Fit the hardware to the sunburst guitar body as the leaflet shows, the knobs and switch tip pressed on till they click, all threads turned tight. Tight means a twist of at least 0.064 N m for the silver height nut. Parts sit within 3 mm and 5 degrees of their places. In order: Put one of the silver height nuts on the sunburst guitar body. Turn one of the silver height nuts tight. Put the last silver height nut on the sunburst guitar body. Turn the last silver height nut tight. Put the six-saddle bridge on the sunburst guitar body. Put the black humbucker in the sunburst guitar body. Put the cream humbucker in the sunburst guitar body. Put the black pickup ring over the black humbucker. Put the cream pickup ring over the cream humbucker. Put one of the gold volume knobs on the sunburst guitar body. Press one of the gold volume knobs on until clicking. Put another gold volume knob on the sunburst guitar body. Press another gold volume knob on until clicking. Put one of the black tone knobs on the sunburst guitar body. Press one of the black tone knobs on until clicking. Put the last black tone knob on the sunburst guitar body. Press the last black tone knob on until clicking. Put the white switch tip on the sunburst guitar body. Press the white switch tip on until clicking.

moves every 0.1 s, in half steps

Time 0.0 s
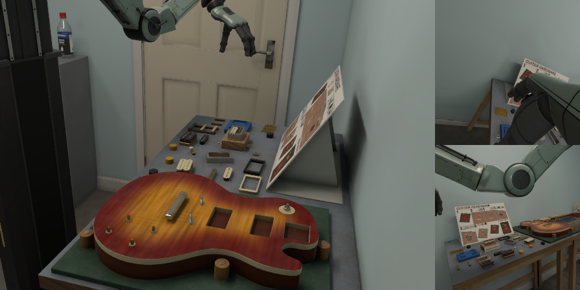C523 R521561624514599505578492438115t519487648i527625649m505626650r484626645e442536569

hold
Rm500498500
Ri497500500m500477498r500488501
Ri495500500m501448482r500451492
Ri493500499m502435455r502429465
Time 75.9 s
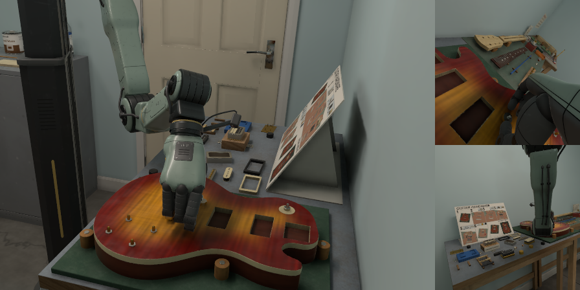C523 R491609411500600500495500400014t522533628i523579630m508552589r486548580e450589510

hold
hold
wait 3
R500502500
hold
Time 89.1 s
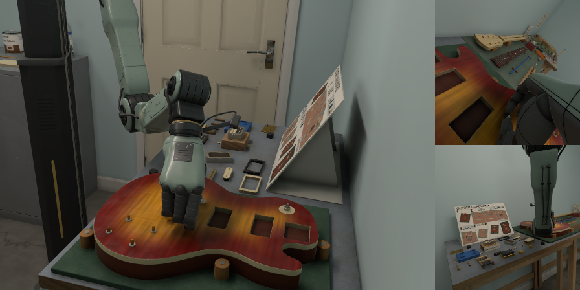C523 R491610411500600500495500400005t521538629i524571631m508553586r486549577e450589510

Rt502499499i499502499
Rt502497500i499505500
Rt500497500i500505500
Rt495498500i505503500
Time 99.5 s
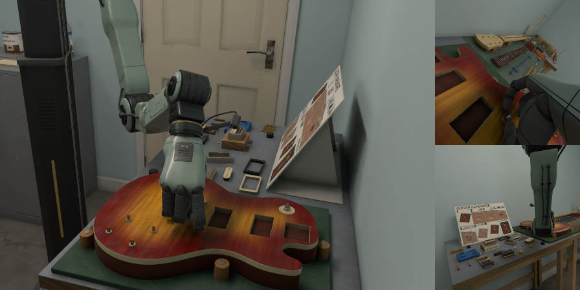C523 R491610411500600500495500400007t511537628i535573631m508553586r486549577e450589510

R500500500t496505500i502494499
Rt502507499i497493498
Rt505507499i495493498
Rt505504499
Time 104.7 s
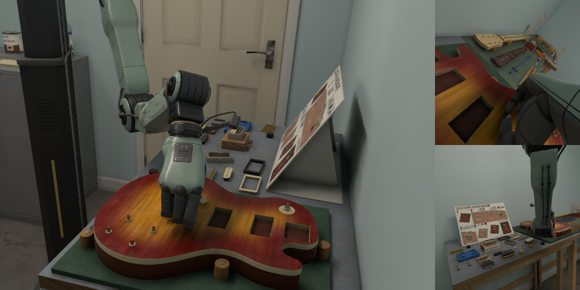C523 R490610411500600500495500400005t523538629i524571631m508553586r486549577e450589510

Rt502498499i500504499
Rt500497499i499505499
Rt496498500i504503500
Rt490500500i509499500
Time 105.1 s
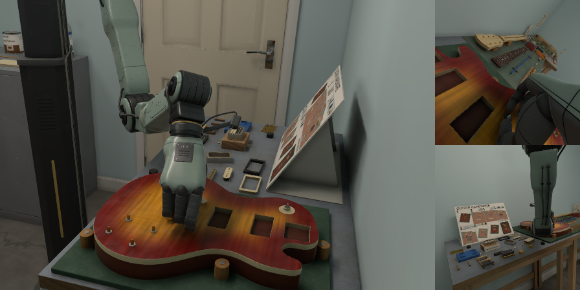C523 R491610411500600500495500400010t521536628i526575631m508553586r486549577e450589510

Rt486502501i512496500
Rt489504501i509494500
Rt495505500i504494500
Rt501506499i498493499
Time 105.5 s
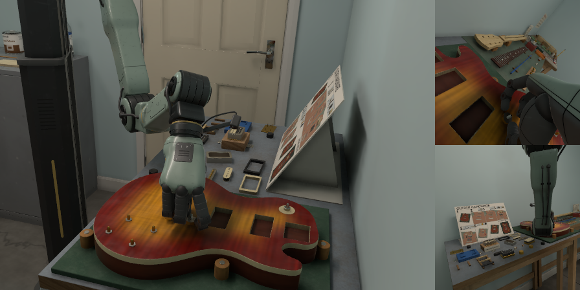C523 R491610411500600500495500400002t509540628i537569631m508553586r486549577e450589510

Rt505507498i496493498
Rt505505499
Rt505504499i497497499
Rt506503499i496498499
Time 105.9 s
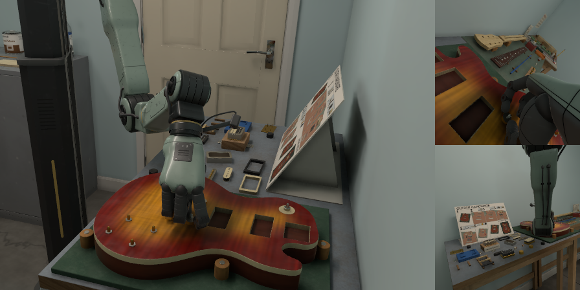C523 R491610411500600500495500400000t511541629i534567631m508553586r486549577e450589510

Rt507503498i495498498
Rt508503498i495498498
Rt508503497i495498497
Rt507504497i495497497
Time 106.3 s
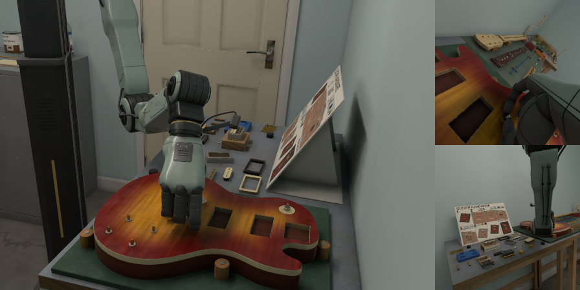C523 R490610411500600500495500400004t517539629i529570631m508553586r486549577e450589510

Rt507504498
Ri498496498
Rt504499500i499501500
Rt503498499i499503500
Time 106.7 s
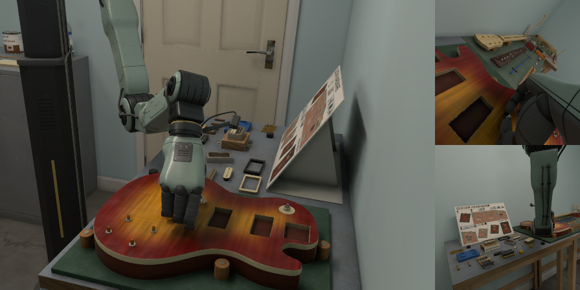C523 R490610411500600500495500400006t523538629i524571631m508553586r486549577e450589510

Rt502497499i499505500
Rt498498500i501504500
Rt492499500i507501500
Rt487502500i511497500
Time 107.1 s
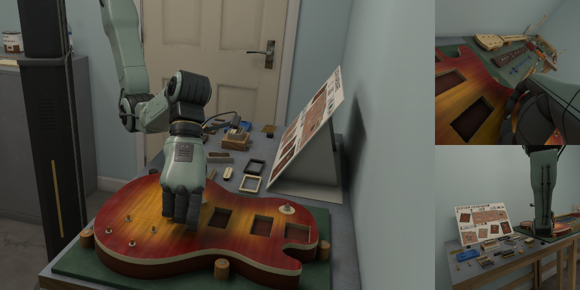C523 R491610411500600500495500400010t519536628i528575631m508553586r486549577e450589510

Rt486503500i511495500
Rt492504500i506494499
Rt499506500i500494499
Rt504507499i496493498
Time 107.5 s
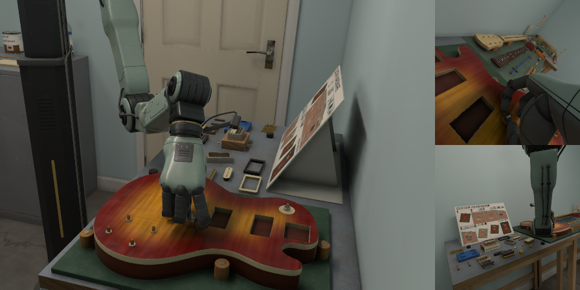C523 R491610411500600500495500400001t509541628i535568630m508553586r486549577e450589510

Rt505507499i496493499
Rt505504499i497496499
Rt505503499i497497499
Rt506503498i496498498
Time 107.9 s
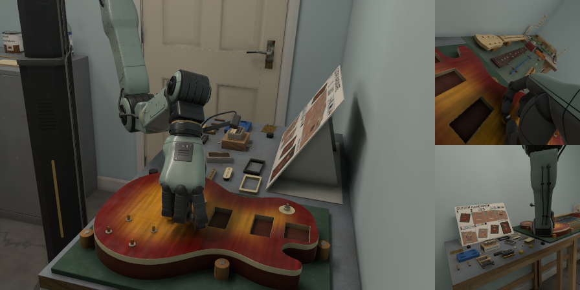C523 R491610411500600500495500400000t512541629i533567631m508553586r486549577e450589510

Rt507502498i495498498
Rt508503498i495498498
Rt508503498i495497498
Rt508504498i495497498
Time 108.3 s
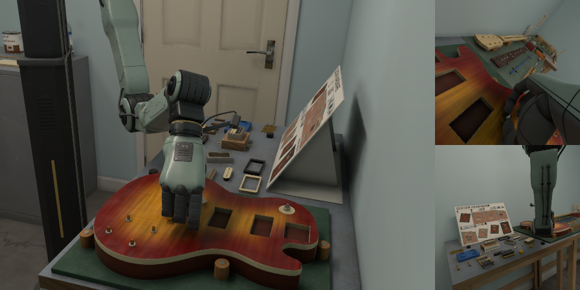C523 R491610411500600500495500400005t518538629i527571632m508553586r486549577e450589510

Rt507504497
Rt506505497
Rt503499499i500502499
Rt502497499i500505499
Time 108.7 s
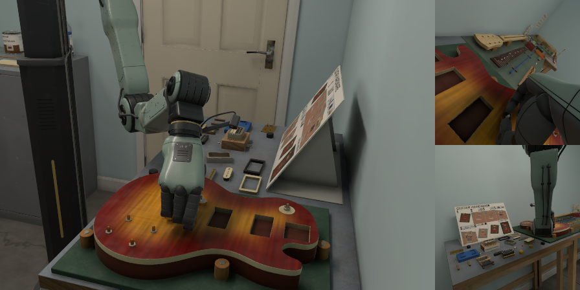C523 R490610411500600500495500400005t523538629i524571631m508553586r486549577e450589510

Rt499497499
Rt494498500i505502500
Rt488501500i509498500
Rt486503500i512495500
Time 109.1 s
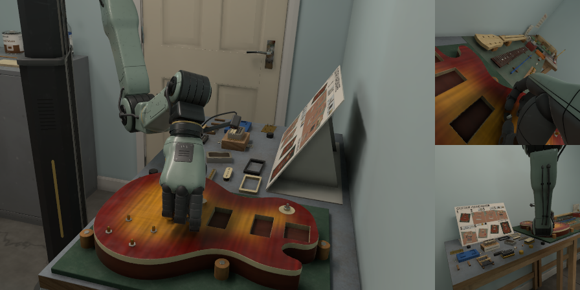C523 R491610411500600500495500400009t516536628i531574631m508553586r486549577e450589510

Rt490504500i508494500
R500500500t497505500i503494500
Rt503506500i498493499
Rt505507499i496493498
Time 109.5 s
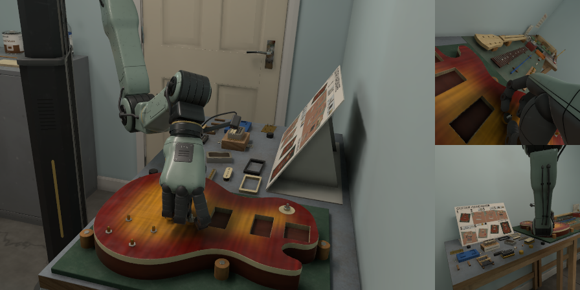C523 R491610411500600500495500400000t510541628i535566630m508553586r486549577e450589510

Rt505505499
Rt505504499i497498499
Rt506503498i496498498
Rt506502498i495499498
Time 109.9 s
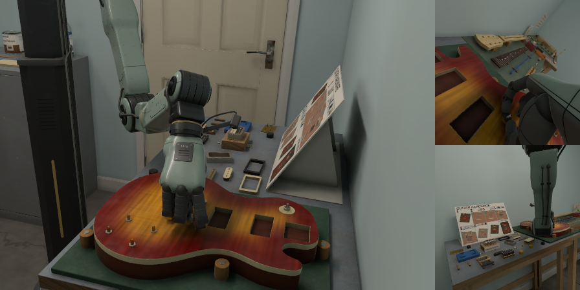C523 R491610411500600500495500400001t513540629i533568631m508553586r486549577e450589510

Rt507503498i494498498
Rt508503498i495498498
Rt507504498i495497498
Rt507504498
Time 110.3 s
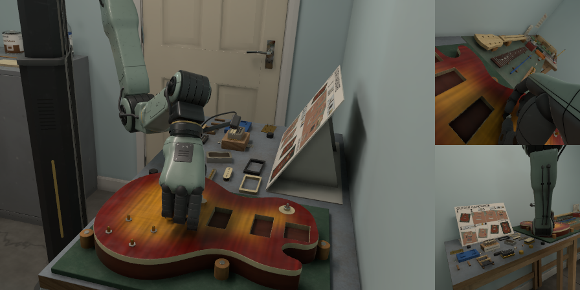C523 R491610411500600500495500400004t520539629i527570631m508553586r486549577e450589510

Rt505504498
Rt503499499i499501499
Rt502498499i499504500
Rt501497499i499505500
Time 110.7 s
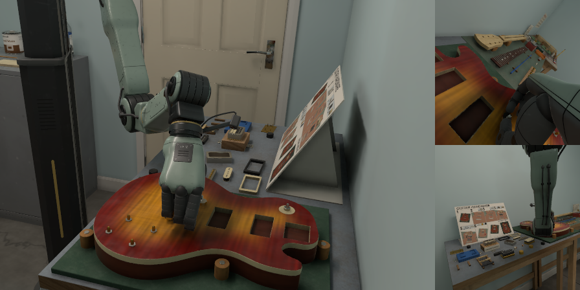C523 R491610411500600500495500400007t524537628i524573631m508553586r486549577e450589510

Rt497498500i502504500
Rt491500500i508500500
Rt487502500i512496499
Rt487503500i510495500
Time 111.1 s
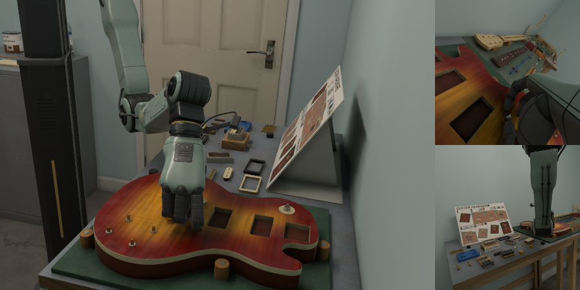C523 R491610411500600500495500400007t513537628i534573631m508553586r486549577e450589510

Rt494504500i505494500
Rt500506499i499494499
Rt505507499i496493498
Rt505506499i496494498
